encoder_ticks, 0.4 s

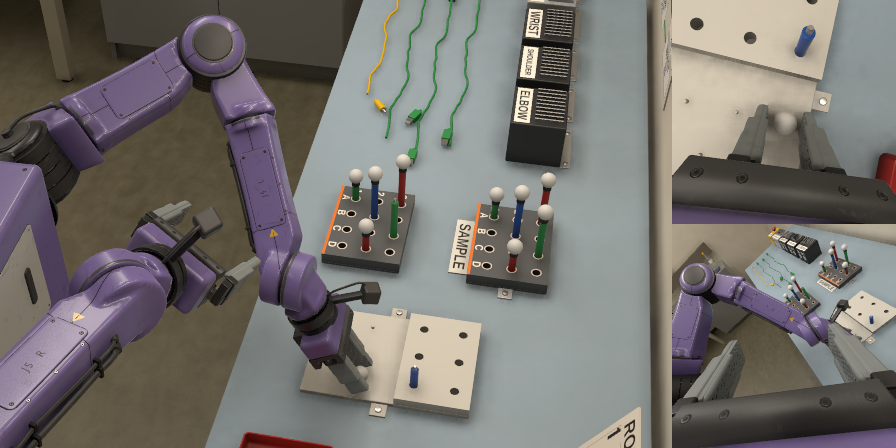R joints 144 44 69 127 133 24 9, 370 68 411, 20 88 -44, 85 -38 -37, 94. L joints 115 46 39 118 -110 -54 -78, 520 215 29, 47 1 -88, 1 -100 0, 36. Torso joints 725. Camera 656 -788 1264, -12 72 -68, 99 16 0
3683,2553,2836,3497,3561,2321,2149,94,3361,2568,2487,3387,797,1431,1163,36,725

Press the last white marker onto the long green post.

3683,2553,2836,3496,3561,2321,2149,94,3360,2569,2487,3387,796,1431,1163,0,724
